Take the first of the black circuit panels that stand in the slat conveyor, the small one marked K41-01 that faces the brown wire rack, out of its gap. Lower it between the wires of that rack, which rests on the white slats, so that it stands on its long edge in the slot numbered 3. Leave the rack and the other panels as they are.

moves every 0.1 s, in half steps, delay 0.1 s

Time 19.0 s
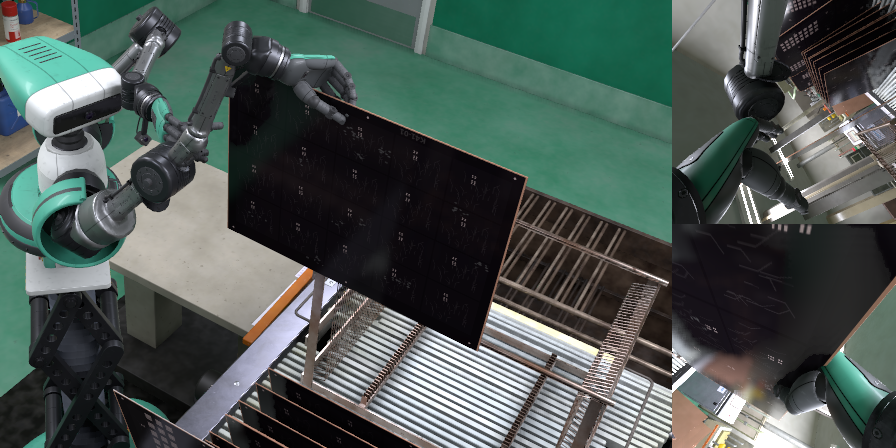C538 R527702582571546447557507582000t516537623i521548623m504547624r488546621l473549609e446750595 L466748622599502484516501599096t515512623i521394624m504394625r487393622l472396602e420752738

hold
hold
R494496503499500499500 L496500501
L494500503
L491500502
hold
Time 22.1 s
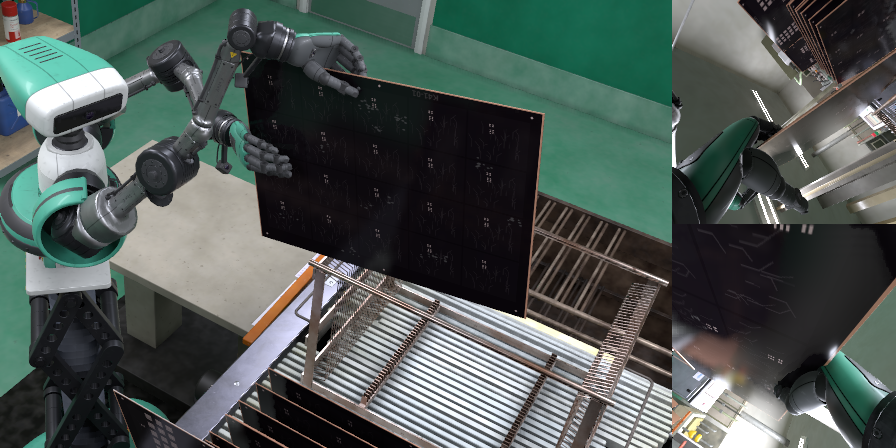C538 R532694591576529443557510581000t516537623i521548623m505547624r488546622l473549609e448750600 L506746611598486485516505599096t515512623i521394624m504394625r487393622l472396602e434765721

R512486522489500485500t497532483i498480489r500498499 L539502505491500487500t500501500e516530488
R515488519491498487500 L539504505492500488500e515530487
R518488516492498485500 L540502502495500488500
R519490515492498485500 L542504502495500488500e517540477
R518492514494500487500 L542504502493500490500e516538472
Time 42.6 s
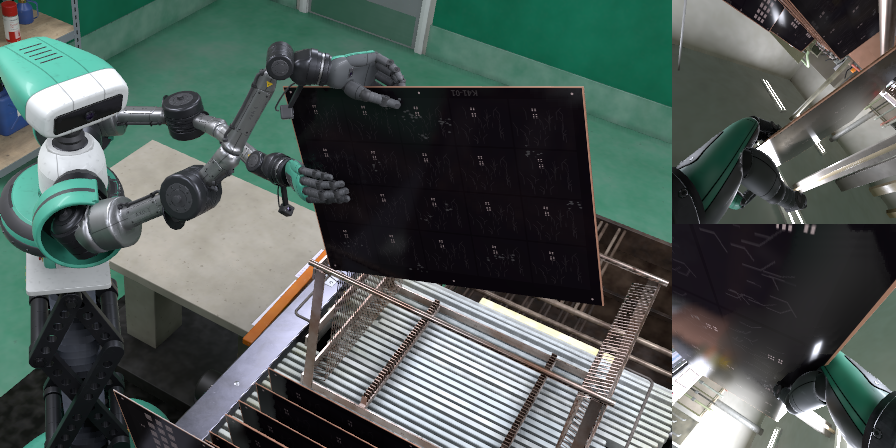C538 R552701594580510441558509581000t516536623i520547623m505546623r488546622l473549609e459763598 L535759609594467488517514598096t515507623i521394624m504394625r487393622l472396602e442788705

R530538486501500504500 L510522496t501500500
R530540486501500504500
R530540486501500504500 L497500503501500501500
R529542487500500503500
R527540489500500503500 Lt500503500
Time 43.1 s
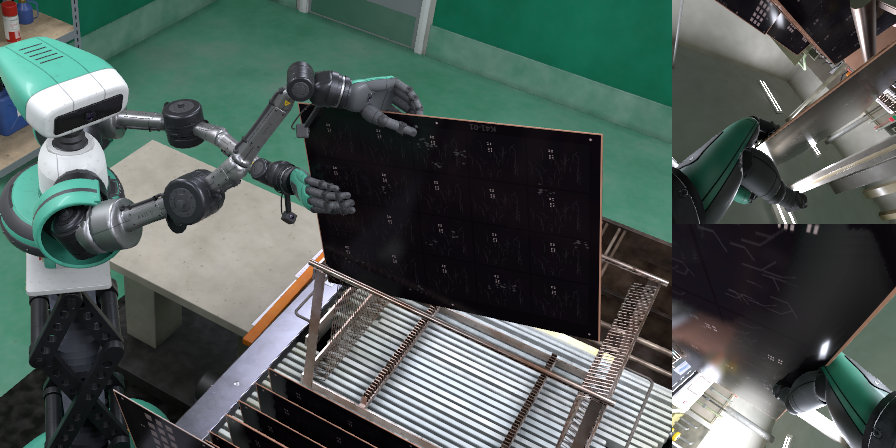C538 R561712590579518441558510581000t517536623i520547623m505546623r488546622l473549609e460765598 L538763607595470488516513598096t516507623i521394624m504394625r487393622l472396602e442790702

R526542487501500504500 Lt499504500
R525540486503500503500
R522540486501500501500 Lt500502500
R515530489500500500500
R509518495499500499500t497532483m500489493r501499499
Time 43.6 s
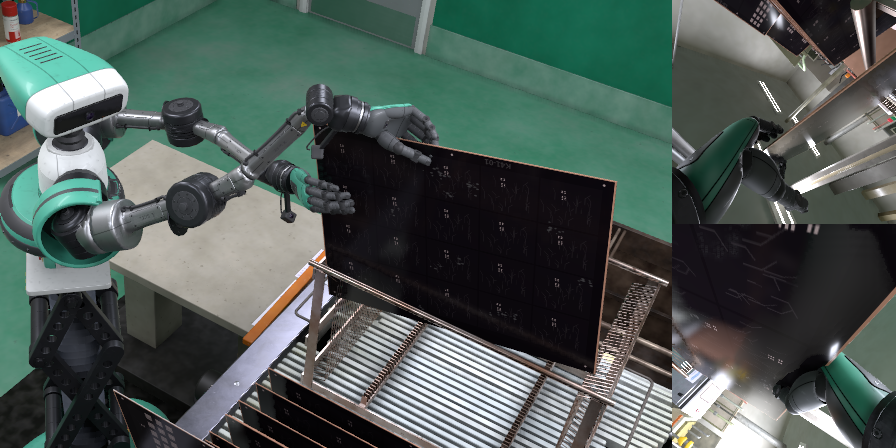C538 R569724586577525442557511581000t517536623i520547623m505546623r488546622l473549609e462767598 L538763608595471488516513598096t515512623i521394624m504394625r487393622l472396602e442790702

R501504499
hold
Rm501490494r499500500
hold
Rt496532484m501492495
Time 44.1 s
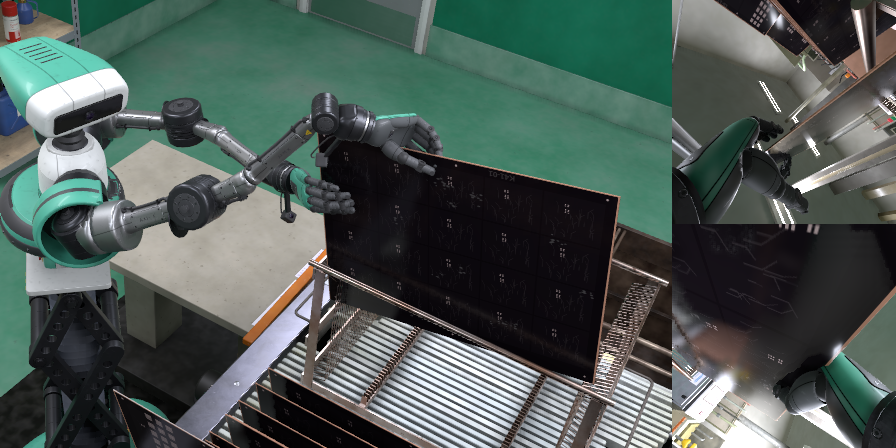C538 R571727585577526442557511581000t517536623i520547623m504546623r488546621l473549609e462768598 L538763608595471488516513598096t515512623i521394624m504394625r487393622l472396602e442790702

Rt499532484i498479487m502494497r501496498
hold
R494492503t497532484m501493496
Rm499488492
hold
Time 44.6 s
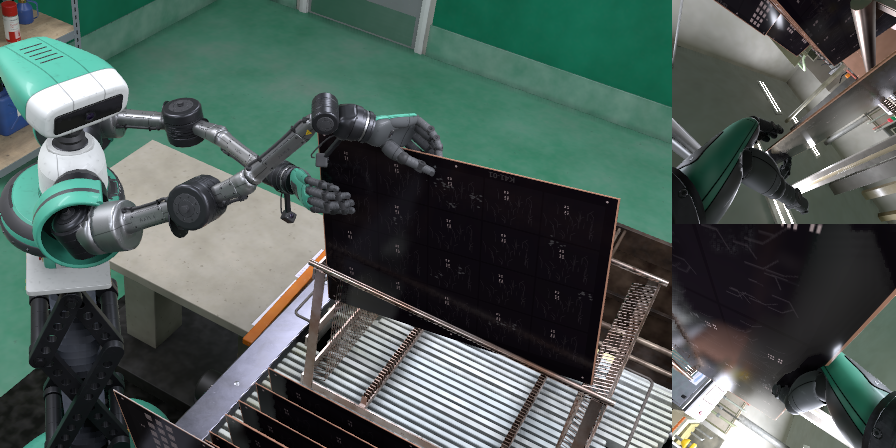C538 R571727585577526442557512581000t518536623i521547623m506546624r488545621l473549609e462768598 L538763607595471488516513598096t515512623i521394624m504394625r487393622l472396602e442790702

Rm501491495
hold
L493498504
R497498503i498480487m502494496 L485498508
R497502503 L475496514499500499500
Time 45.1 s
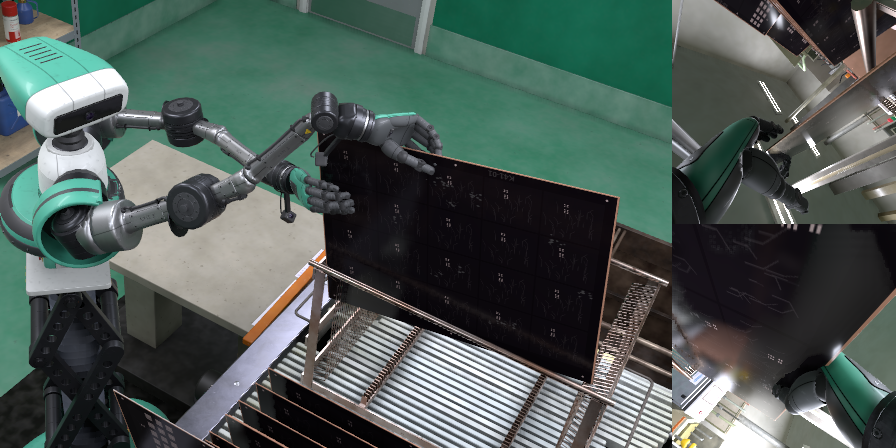C538 R571727585577526442557512581000t518536623i521547623m503546623r488544621l473549609e462768598 L538763607595471488516513598096t515512623i521394624m504394625r487393622l472396602e442790702

R499506501 L462496521
R501510499t495532483m500489493 L450494529
R503514497499500499500m499488492 L442496534
R507522496m500489493 L436496536e488452567
R512532492500500500500m501492495 L434494538e485458564
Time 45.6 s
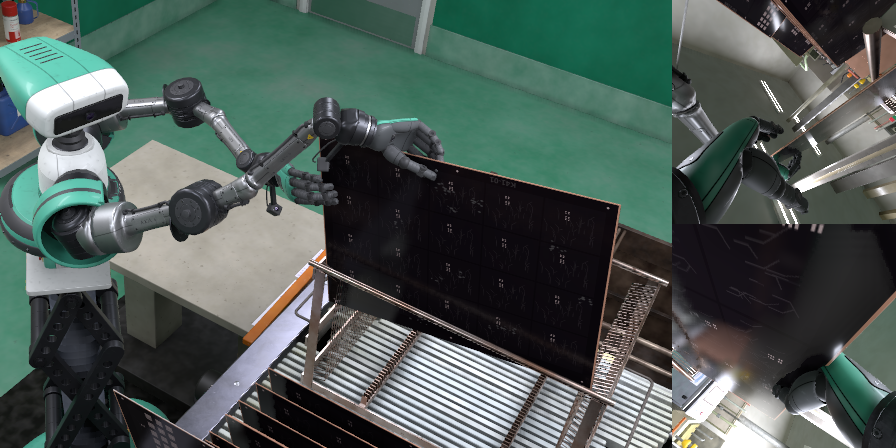C538 R572730584577526442557512581000t517536623i521547623m504546623r488544621l473549609e463770597 L528762613595470488517513598096t515512623i521394624m504394625r487393622l472396602e442782715

R516542488501500501500 L438492539e488478562
R521554487503500503500m501493496r501498499 L445494541e488486559
R523562487503500506500 L452492549e486486559
R525564486503500506500m502495497 L460488555
R523568487504500504500 L466488558
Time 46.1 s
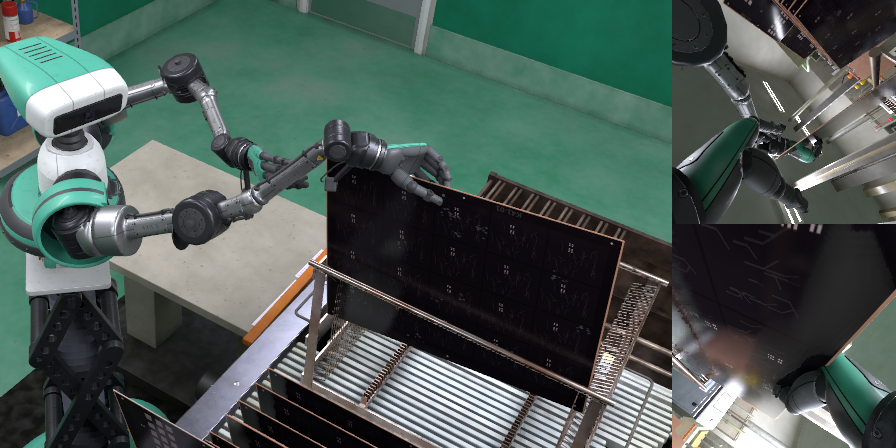C538 R577743581576532443556512582000t517536623i520547623m503546623r488545621l473549609e465775595 L514761623595470488517513598096t515512623i521394624m504394625r487393622l472396602e439776732

R522572488503500503500t495532483m502493496r500498499 L470488554
R520574490503500503500m501491495 L478490541
R518576490501500504500m500490493 L486494529
R513574491501498501500m499489493 L491496517
R507570496500498500500m501491495e506550473
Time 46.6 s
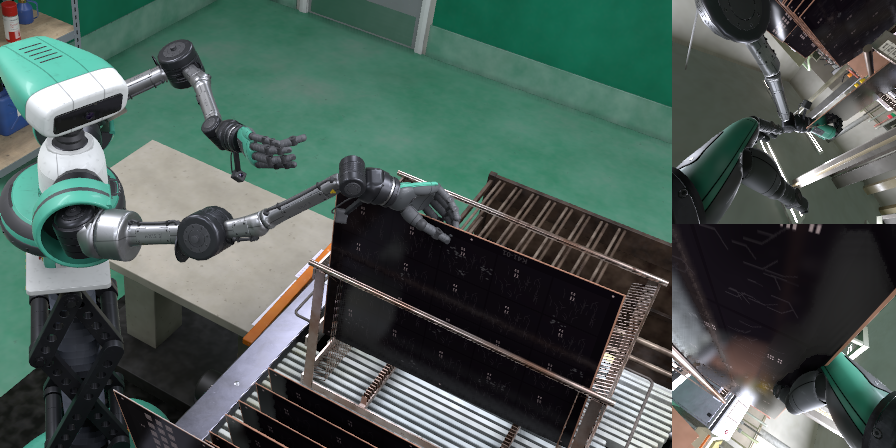C538 R584763578573539444556513582000t516536623i521547623m504546623r488545621l473549609e468784593 L508758635595470488517513598096t515512623i521394624m504394625r487393622l472396602e434775744

R503564497500500500500e500548473 Le497492500
R499558499
R499538501m502493496
R497544500
R500538500m501492495
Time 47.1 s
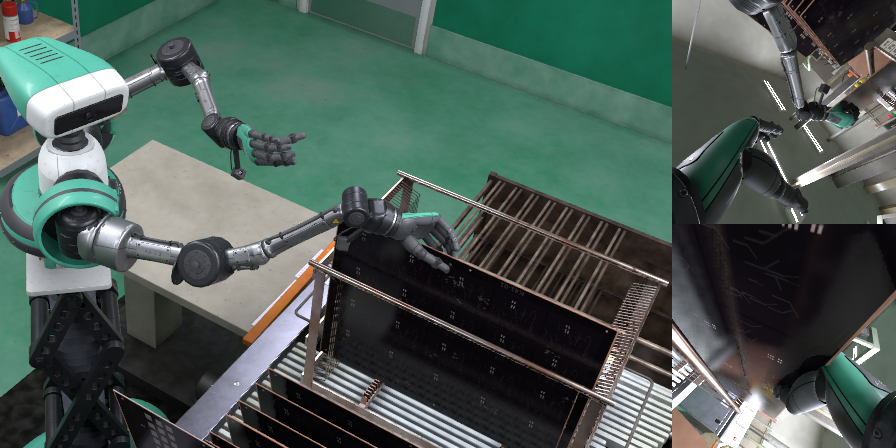C538 R586778577572541445555513582000t516536623i521547623m503546623r488545621l473549609e468797586 L508757636595470488517513598096t515512623i521394624m504394625r487393622l472396602e434774744

R500524500m499488492
R499510501499498499500
Ri498480488m500490494
Rm501492495
hold
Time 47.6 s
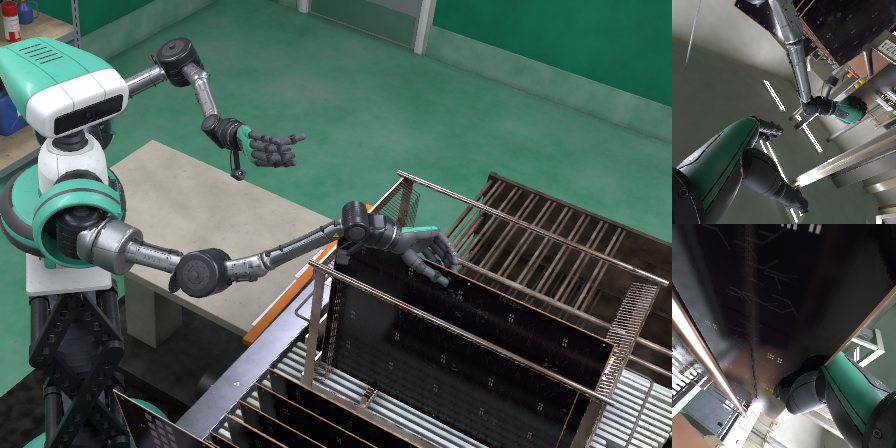C538 R587786576572542445555513583000t516536623i521547623m504546623r488545621l473549609e468802585 L508758636595470488517513598096t515512623i521394624m504394625r487393622l472396602e434774744

Rm501493496
Rm502495497
hold
R496500504
R494504503m501492495
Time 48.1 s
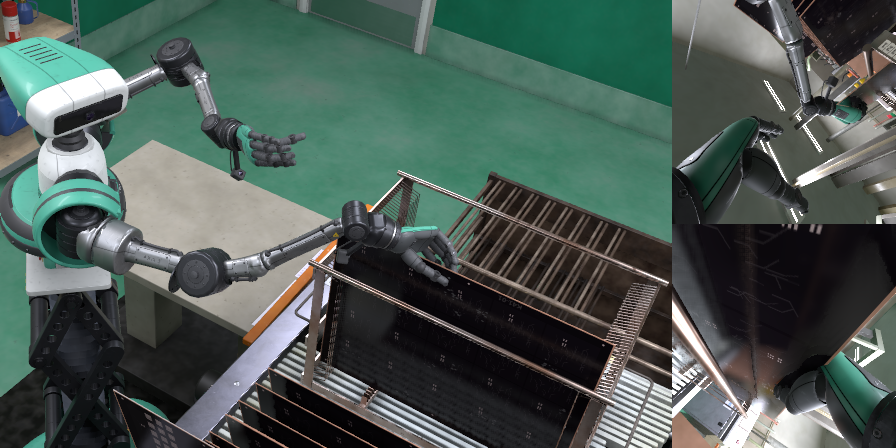C538 R587786576572542445555513583000t516536623i521547623m504546623r488545621l473549609e468802585 L508758636595470488517513598096t515512623i521394624m504394625r487393622l472396602e434774744

R494506503
R496506501m500490494
R496508501m498487492
R496508501
R496508501t498533483m500491494
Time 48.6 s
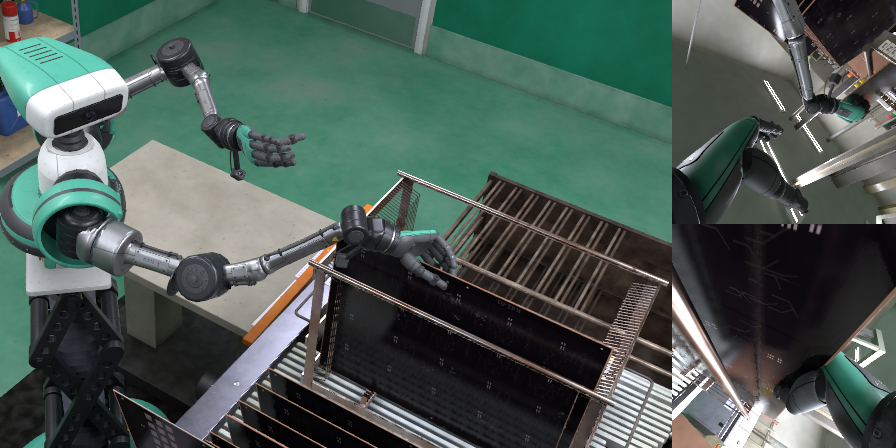C538 R586789576572542445555513582000t515536623i521547623m505546623r488545621l473549609e467804584 L508758636595470488517513598096t515512623i521394624m504394625r487393622l472396602e434774744

R496508501
R494510503
R494508503499500496500
R496508501
R496508501
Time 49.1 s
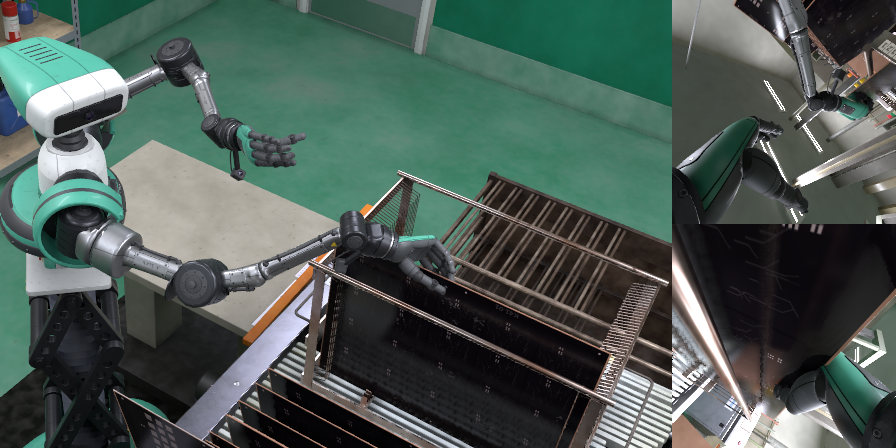C538 R586792576573541445555513582000t516536623i521547623m505546623r488545621l473549609e467807582 L508758636595470488517513598096t515512623i521394624m504394625r487393622l472396602e434774744

R496506501
R494506500
R494508500
R496508501
R496496501
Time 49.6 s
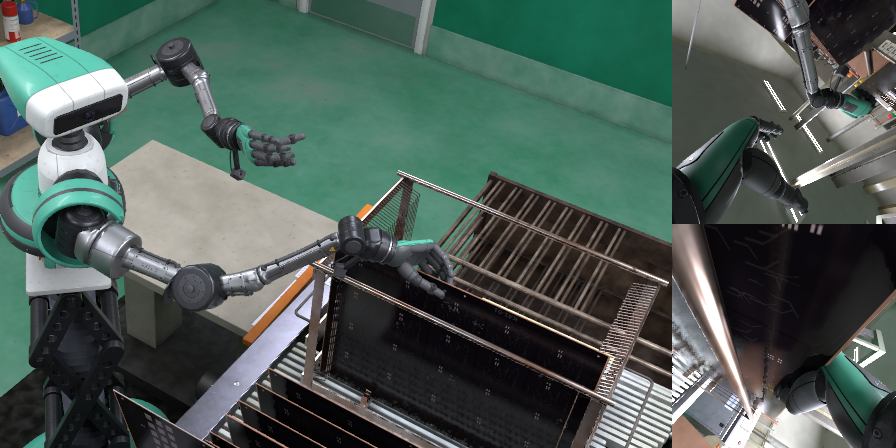C538 R586794576573541445555513582000t515536623i521547623m505546623r488545621l473549609e466809581 L508758636595470488517513598096t515512623i521394624m504394625r487393622l472396602e434774744

R497496503
hold
hold
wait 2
R499500501500500500500t499528487i498483490m500492496r500499499
Rt499512495i499492496m500497498r500499500
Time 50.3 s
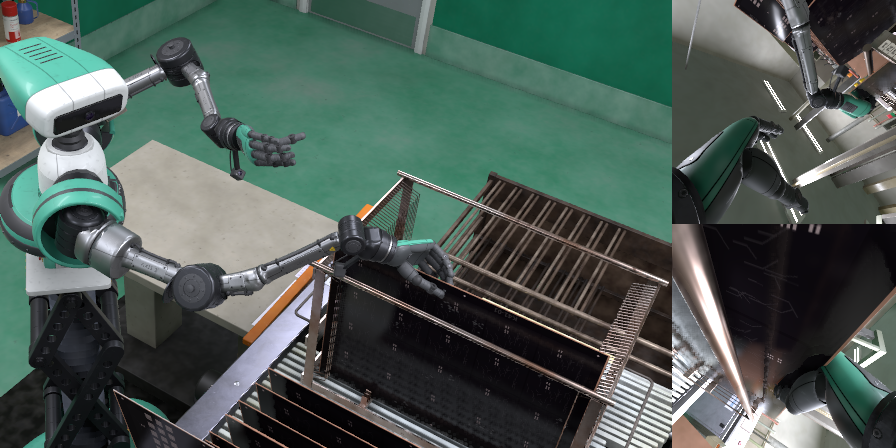C538 R586794576573541445555513582000t515536623i521547623m505546623r488545621l473549609e466809581 L508758636595470488517513598096t515512623i521394624m504394625r487393622l472396602e434774744

Rt500499500i500501500m500501500r500501500
Ri500501500l500501500
R497500500t499499500i500502500m500502500r500502500l500503500
Rt500499500i500502500m500502500r500503500l500504500
Rt500496500i500505500m500505500r500505500l500505500
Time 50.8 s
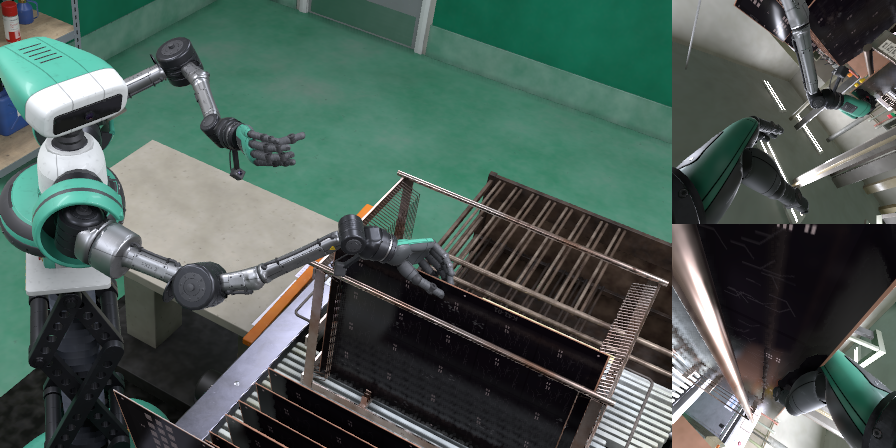C538 R586794576573541445555513583000t515534623i521550624m505548624r488546621l473550609e466809581 L508758636595470488517513598096t515512623i521394624m504394625r487393622l472396602e434774744

Rt500490500i500513501m500514501r500517501l500513500
Rt500486501i500519502m500515501r500519501l500521500
Rt500484501i500521502m500517501r500520500l499519501
Rt500483501i500520501m499517501r500517500l499518501
Ri500514500m499518501r500512500l501512500
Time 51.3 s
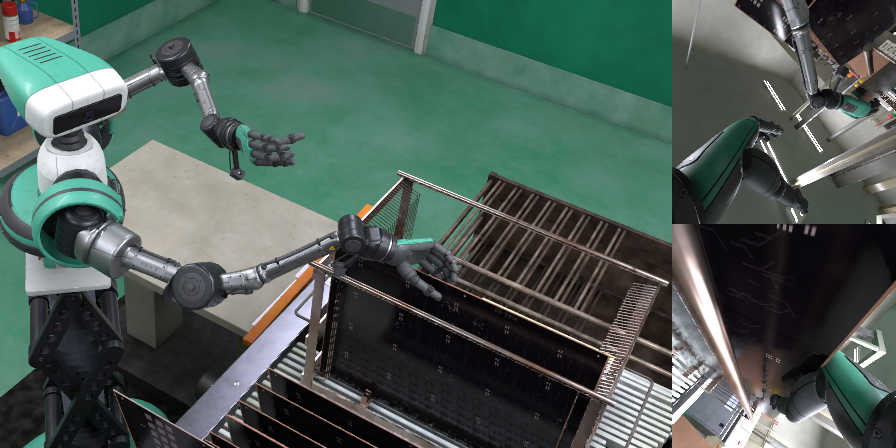C538 R586794576573541445555513583027t515522624i521566625m505563624r488564622l473569610e466809581 L508758636595470488517513598096t515512623i521394624m504394625r487393622l472396602e434774744

Rt500495500r500512500l501509499
Ri500503500m500507500l501505499
hold
hold
hold
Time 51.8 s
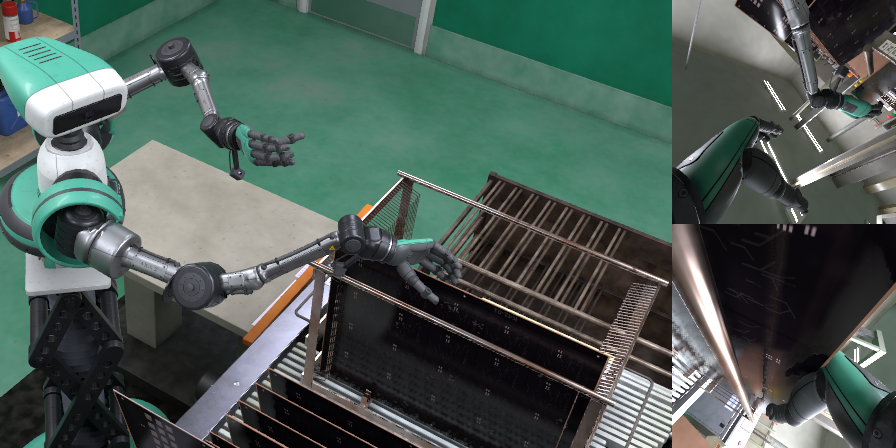C538 R586794576573541445555513582060t515510625i521584626m504584625r488584622l473586609e466809581 L508758636595470488517513598096t515512623i521394624m504394625r487393622l472396602e434774744

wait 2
R500496500
R500490500
R499478501
R499466501
R496452501
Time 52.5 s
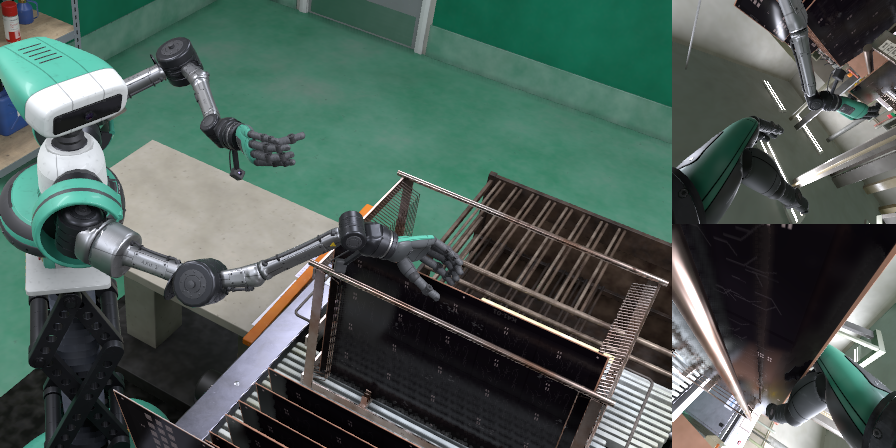C538 R586790576573541445555513583060t515510625i521584626m504584625r488584622l473586609e467807582 L508758636595470488517513598096t515512623i521394624m504394625r487393622l472396602e434774744

R489446502
R476444503
R463446504
R452450503
R442454504
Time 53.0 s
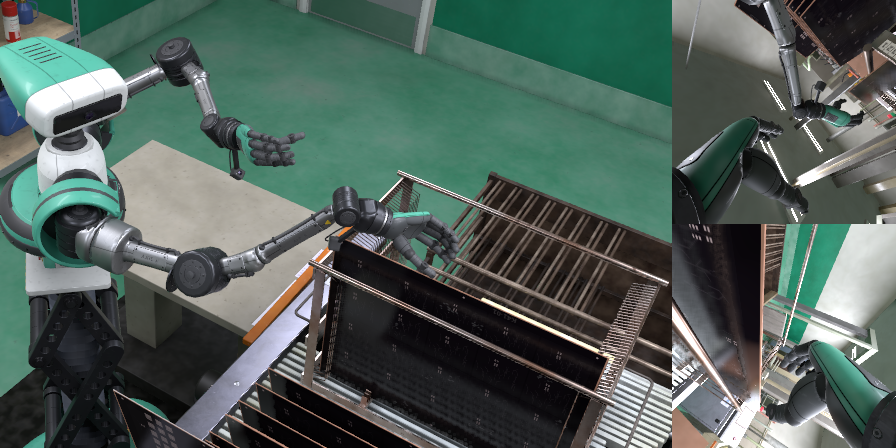C538 R582778577573541445555513583060t515510625i521584626m504584625r488584622l473586609e467801583 L508758636595470488517513598096t515512623i521394624m504394625r487393622l472396602e434774744

R442460507
R449466506
R463476504
R476484503
R489492502
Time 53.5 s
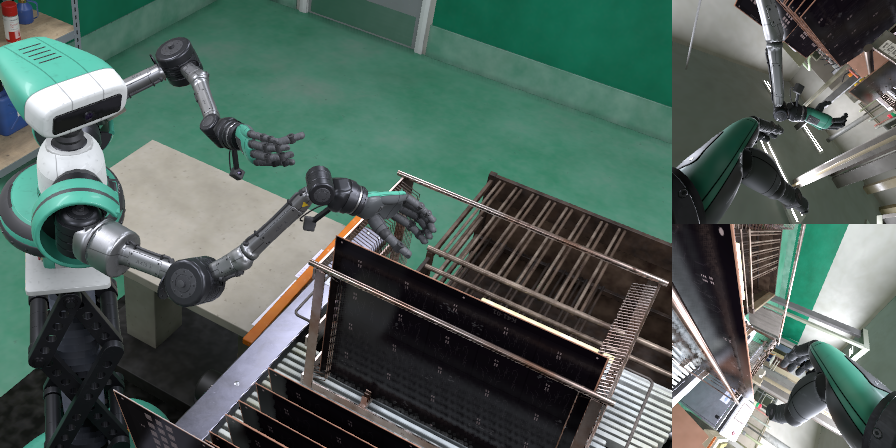C538 R568768578573541445555513583059t515510625i521584626m504584625r488584622l473586609e464802577 L507758636595470488517513598096t515512623i521394624m504394625r487393622l472396602e434774744

R496498501
hold
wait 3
R500504500
R501506499
hold
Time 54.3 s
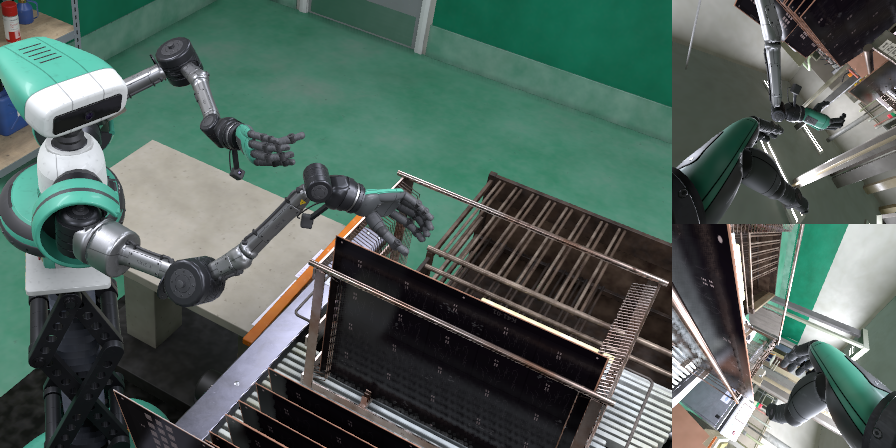C538 R567767578573541445555513583059t515510625i521584626m504584625r488584622l473586609e464801577 L507758636595470488517513598096t515512623i521394624m504394625r487393622l472396602e434774744

hold
hold
hold
hold
hold
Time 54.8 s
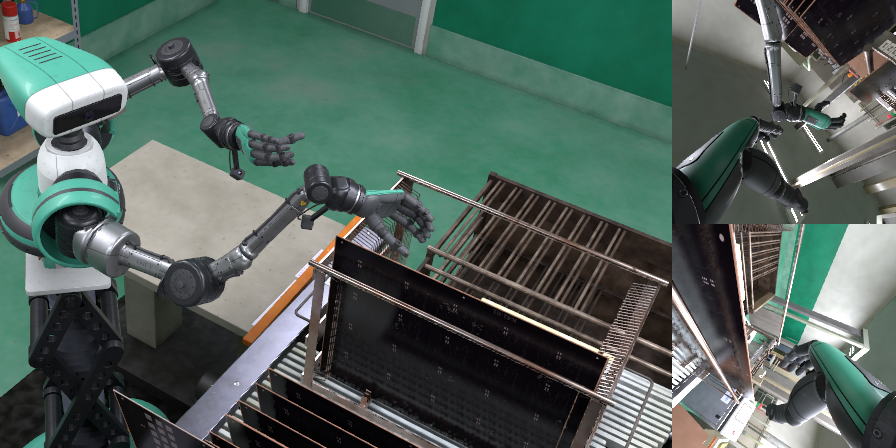C538 R567767578573541445555513583059t515510625i521584626m504584625r488584622l473586609e464802577 L508758636595470488517513598096t515512623i521394624m504394625r487393622l472396602e434774744

hold
hold
hold
hold
hold
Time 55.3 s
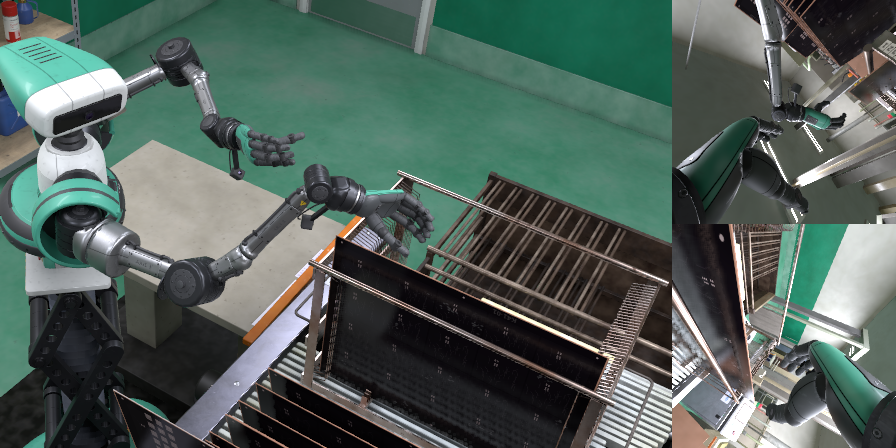C538 R567767578573541445555513583059t515510625i521584626m504584625r488584622l473586609e464802577 L508758636595470488517513598096t515512623i521394624m504394625r487393622l472396602e434774744

done
